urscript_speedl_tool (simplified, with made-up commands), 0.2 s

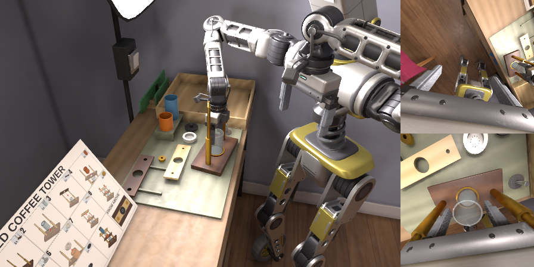R 54 753 990, 0 100 0, 39 0 92, 74. L 228 417 613, 0 100 0, -50 0 87, 110. Base. Camera 1664, 0 60 80, 100 1 0

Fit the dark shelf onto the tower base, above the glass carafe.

right: speedl(in_tool([-0.004, 0.001, -0.027, 0.00, 0.00, 0.00]), a=5)
right: rq_move(84)
left: speedl(in_tool([0.000, 0.000, 0.000, 0.00, 0.00, 0.00]), a=5)
left: rq_move(0)
set_base([0.000, 0.000, 0.00])
